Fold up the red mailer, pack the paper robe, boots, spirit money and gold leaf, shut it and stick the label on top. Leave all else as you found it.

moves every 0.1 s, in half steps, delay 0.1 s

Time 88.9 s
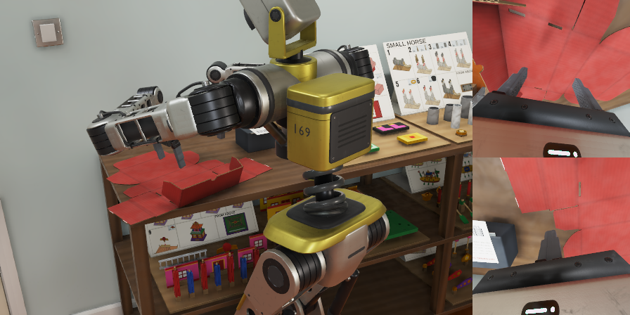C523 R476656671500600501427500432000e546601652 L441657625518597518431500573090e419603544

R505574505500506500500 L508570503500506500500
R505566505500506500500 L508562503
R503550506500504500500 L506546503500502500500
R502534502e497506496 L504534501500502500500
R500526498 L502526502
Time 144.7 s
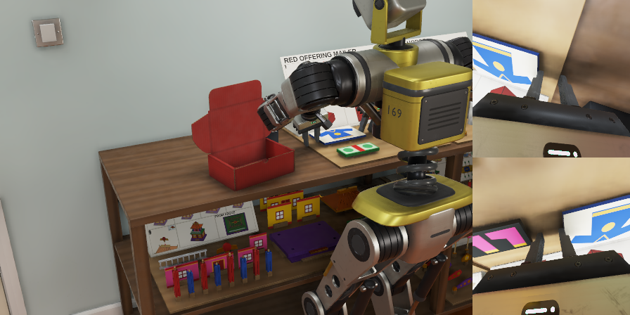C523 R605671716479594528409492459030e669614652 L554672696510591540407523470031e518615609

R496478499 L514478502
R496464499 L510464503
R494456497 L506456501
R494458497 L506456501
R494466497 L506464501
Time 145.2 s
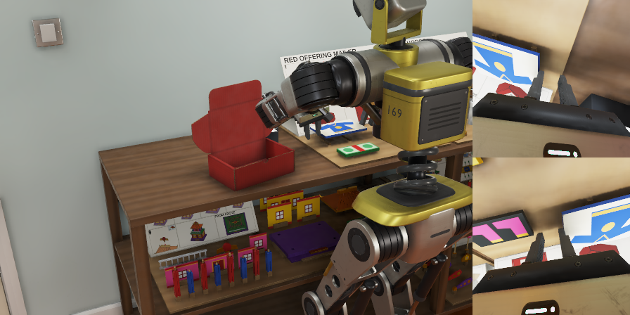C523 R605663716480594529409493459029e671611653 L555664696510591540407523470029e516613610

R494480499 L506478501
hold
hold
hold
R489482475 L501482480e475496493
R481464450 L494466454500500500500
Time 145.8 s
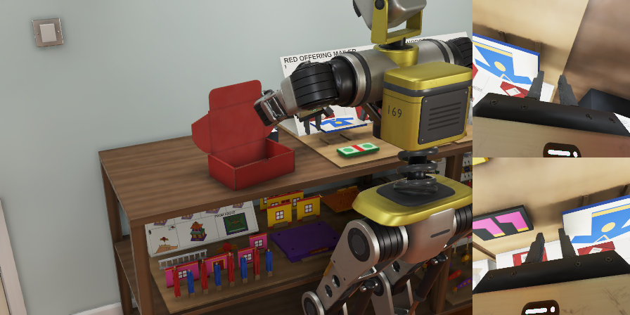C523 R605661716480594528409493459029e671611653 L555662696510591540407524470029e516612610

R463452424500496500500 L477452424498496502500
R441454411500492500500 L460452403497492506500
R415466413500488500500 L437464396495486509500
R394480420500486500500 L419478398493480511500
R385490427500484498500 L410490403492478513500e427496441
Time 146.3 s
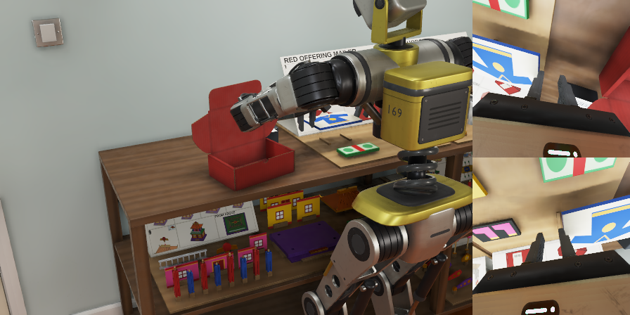C523 R594651699480594528411494456029e670610654 L545652676502592539408518464029e497613601

R381494430500482498500 L408494406492478513500e431490439
R381496428500484500500 L405494410491482511500
R379498428500488500500 L401496415493486507500
R379500426500492502500e388514507 L398500421494492503500
R381500426 L395502426498496500500
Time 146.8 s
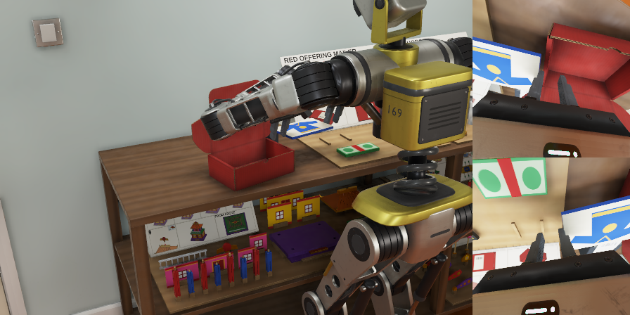C523 R565650681480594527416498445029e645617659 L519650652485594532415504447029e479611583

R381502426 L393502430
R383502425 L393502430
R389500428500498502500 L400502435e465456390
R400500435 L411502442
R424500450 L436502458
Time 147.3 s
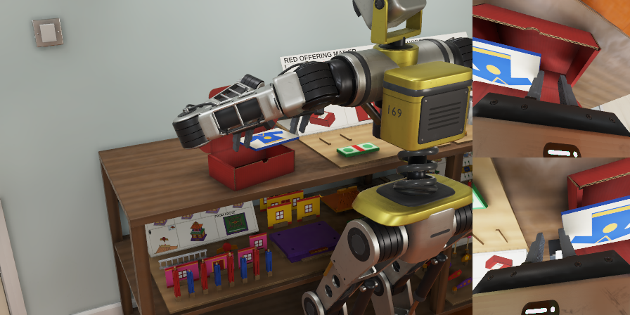C523 R535651663480594527417498444029e615619656 L490651633484594530417503445029e465604553

R451498466 L462500473
R473498483 L484498490
hold
L504500501
hold
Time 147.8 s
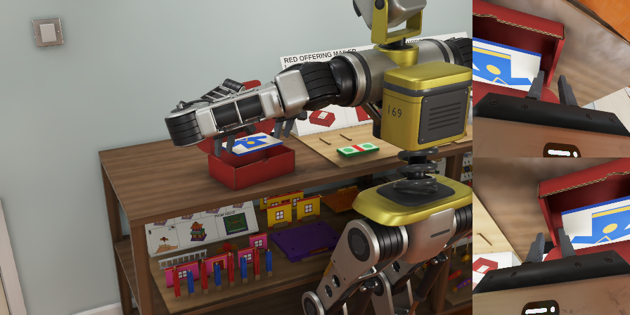C523 R524651657480594527417498444029e604618652 L479651626483594530417503445029e463599542

R495498495 L506502501
R495510495 L506512501
R495524495 L506526501
R495542495 L506542501
R495554495 L506554503
R497560494e509518491 L506560503
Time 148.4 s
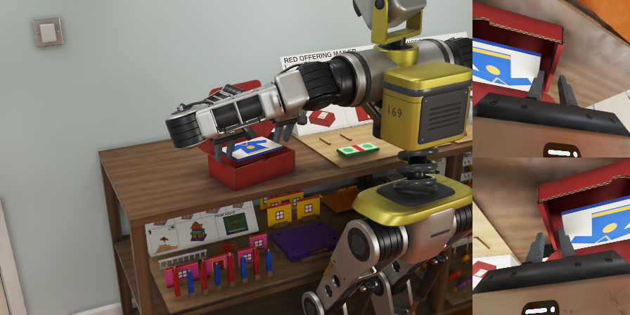C523 R524658656479594527417498444029e606622650 L479658626483594530417503445029e464602542

R495558497e509516491 L506560503
R495556497e507518489 L506556503
R495550495e505518489 L506552503
R497536494 L506538503
R497520496 L506522501
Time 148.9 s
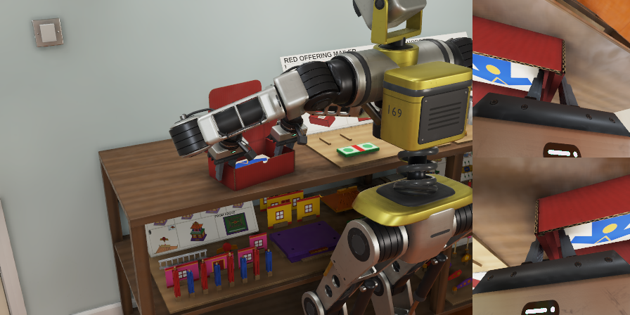C523 R524672656479594527417498444029e607625648 L479672626483594530417503445029e466606543

R500510500 L502510498
R505504503 L495504497
R505500503 L495500497500502500500
hold
hold
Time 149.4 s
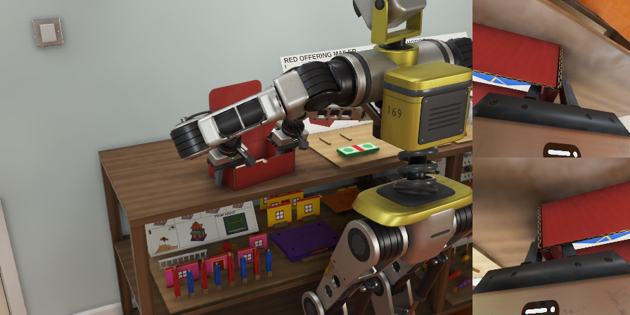C523 R525675656478594527417497444030e609626648 L478675626484594530416503446030e466607542

hold
R502472500 L500494500498498502497
R502440502500500500503 L502490502497496505500
R505406503500496500500 L502492502497498505485
R516392510499488496530 L502498502498500502473
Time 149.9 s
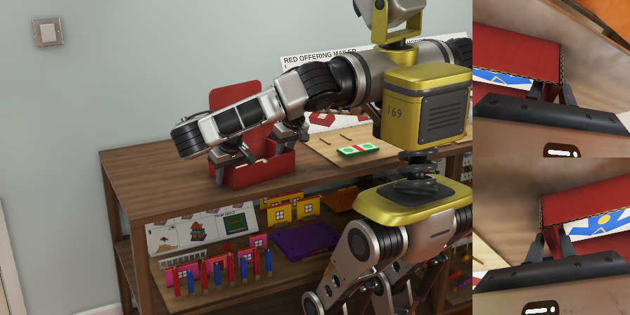C523 R525666657478594527418497443033e609625649 L479673626482594529417501445014e466607543

R548410528499462490500 L500502500
R583444547498436486522e580456556
R605474562496426484500
R610492566496428484500
R612506565496442486503
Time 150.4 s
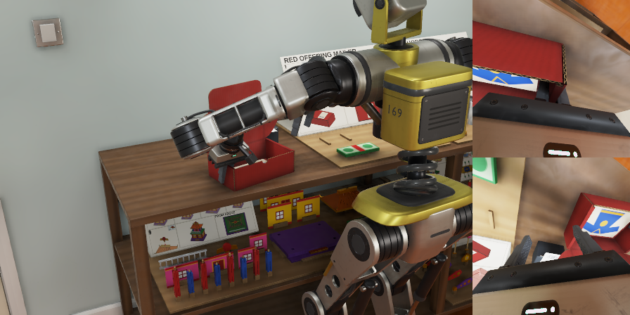C523 R547649669478597513458502409082e629613662 L479673626481594528417500445009e466607543

R612512567499458490500
R613516569499468492500
R612516567499472494500
R610516568499472494500
R611516570499472494500
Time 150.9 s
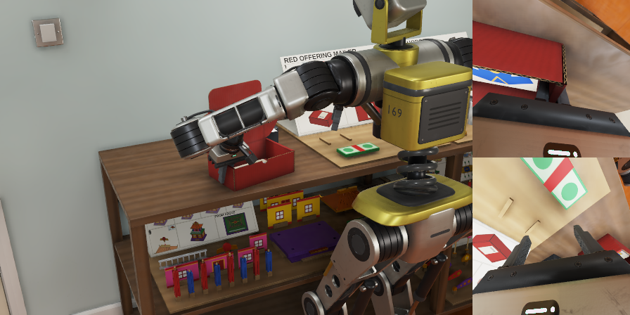C523 R574652685481598506486503401085e650609662 L479673626481594528417500445009e466607543

R611516570499474494500
R613514569499474494500
R613514569499472494500
R611514570499472492500
R610516568501472492500
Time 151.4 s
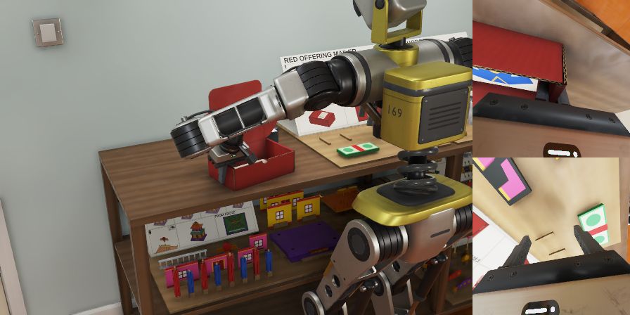C523 R604656703486599500512502401085e667604658 L479673626481594528417500445009e466607543

R610514568501472494500e518480498
R606514564499474494500
R593512558499478496500
R566510541499484496500
R542506527501488496500
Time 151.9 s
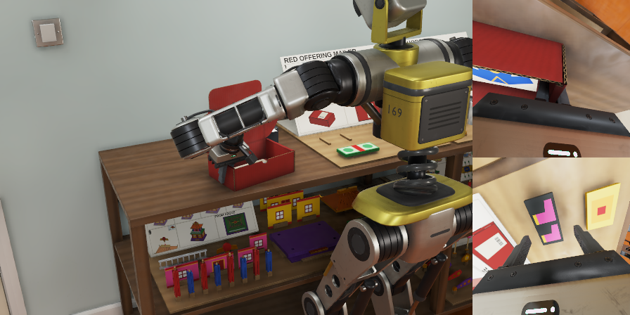C523 R631660719490599497533500406085e671600658 L479673626481594528417500445009e466607543

R518502514
hold
hold
hold
hold
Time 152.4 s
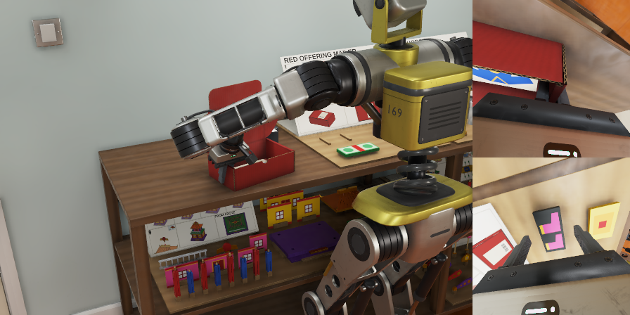C523 R635660722492600497537500407085e670600658 L479673626481594528417500445009e466607543

R496514501500502500500
R492528499500502500496
R492540499500502500500
R492544501
R496538501
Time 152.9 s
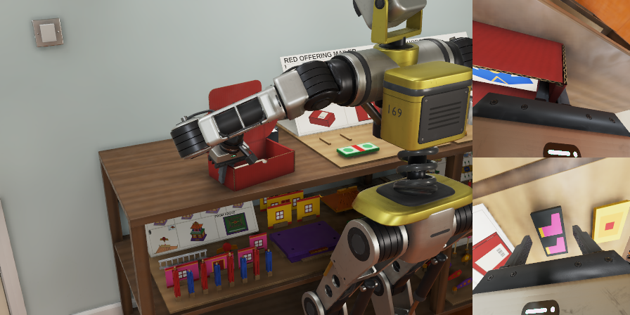C523 R634667722492600497536500407081e668602658 L479673626481594528417500445009e466607543

R498526500
hold
R500504500
hold
R500500500500500500460
R500500500500500500460
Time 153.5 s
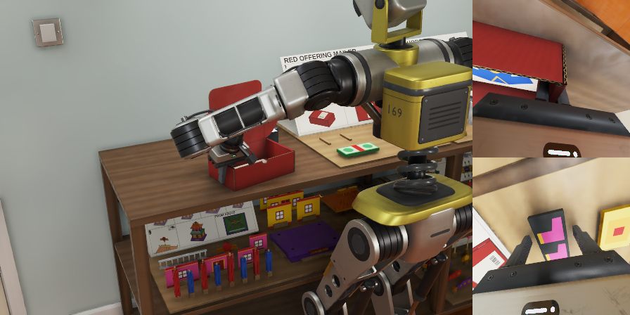C523 R633671722492600497536500407081e666604658 L479673626481594528417500445009e466607543

R500500500500500500460
R500500500500500500490
R500500500500500500490
R500500500500500500490
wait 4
R500472500
R491444495
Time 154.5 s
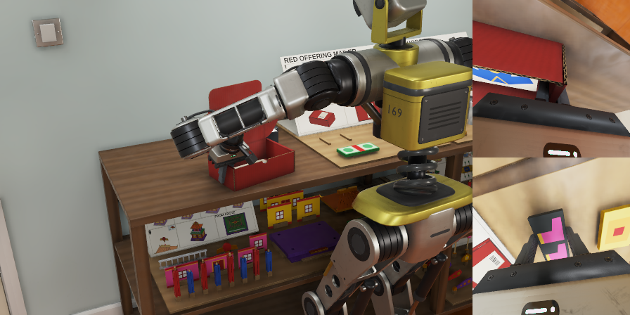C523 R633671722492600497536500407056e667604658 L479673626481594528417500445009e466607543

R458434475500498500500
R419442453500494500500
R396462438498492500500e493492507
R388480433498492500500
R385488429498492500500
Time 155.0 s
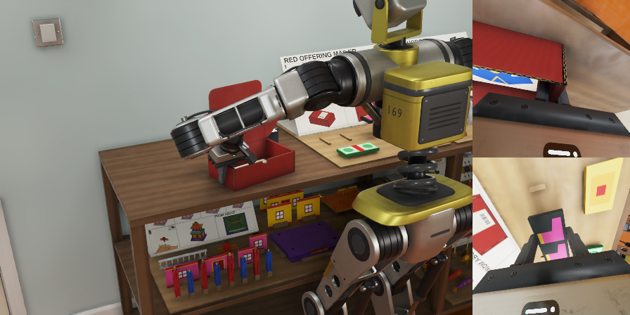C523 R616657711492600497540500408056e668601659 L479673626481594528417500445009e466607543

R383488429500492500500
R384490431500492500500
R384490431498492500500
R385490431498492500500
R385490429500492502500
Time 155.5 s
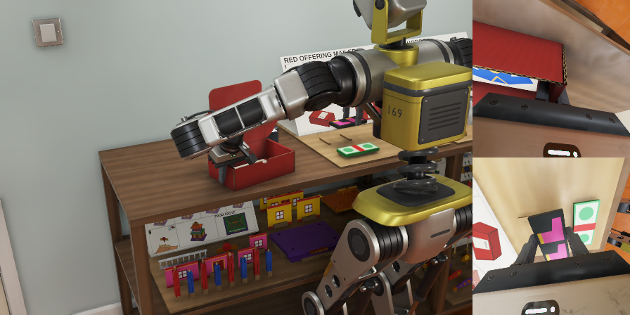C523 R585654693493600496546500411056e655605663 L479673626481594528417500445009e466607543

R385490429500492502500
R384490431500492502500e404502507
R385492431500492500500
R385494429500494500500
R385498427500496500500
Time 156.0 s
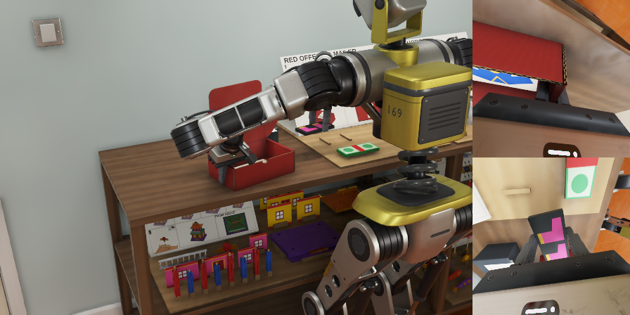C523 R554652674493600496552500415056e631607665 L479673626481594528417500445009e466607543

R387502427500496502500
R387504427
R389504428
R394504432500498500500
R405504438
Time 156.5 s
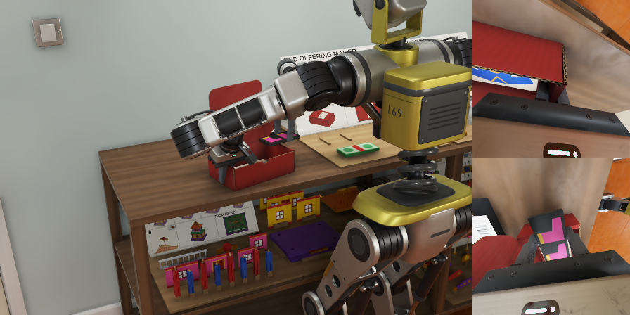C523 R524653655493600495554500416056e602607657 L479673626481594528417500445009e466607543

R431502455
R458502473
R481502491
hold
R500500500
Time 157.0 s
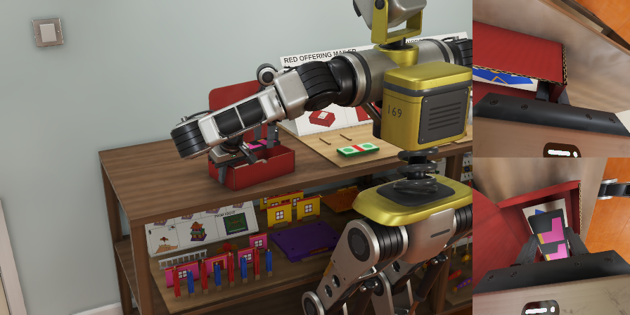C523 R510653647493600495555500416056e586604647 L479673626481594528417500445009e466607543

hold
R500502500
R500516500
R500534500
R500552500
R500560500
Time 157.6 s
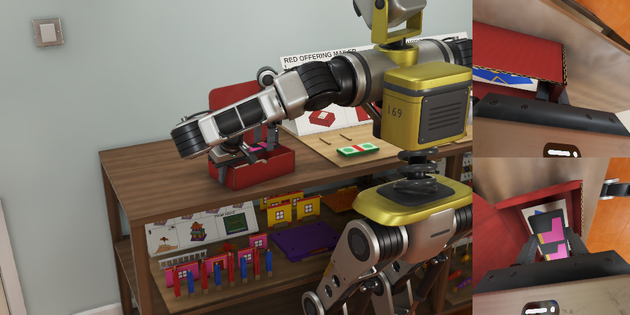C523 R510657646493600495555500416056e586605646 L479673626481594529417500445009e466607543

R500560500
R500556500
R500544500
R500528502500500500516
R500512500
